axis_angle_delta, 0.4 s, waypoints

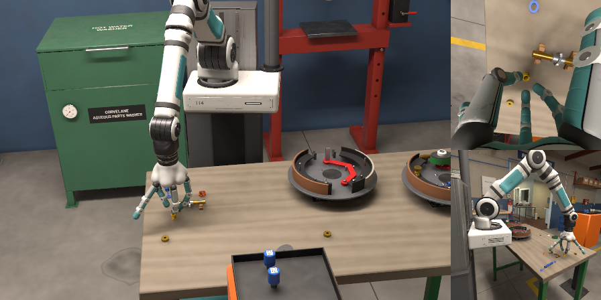R 574 -79 48, 0 0 -100, 50 86 0, 27, tips 0 -21 147, 113 -37 129, 13 17 147, -13 17 146, -112 -36 129. Base. Camera 1966 267 1006, -87 -11 -48, -11 99 -4

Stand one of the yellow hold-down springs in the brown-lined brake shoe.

position: -0.1 0.0 -2.9; gripper: 2.7; thumb: 0.0 -0.1 -0.1; index: 0.0 0.0 0.0; middle: 0.0 -0.1 0.0; ring: 0.0 -0.1 0.1; little: 0.0 0.0 0.0
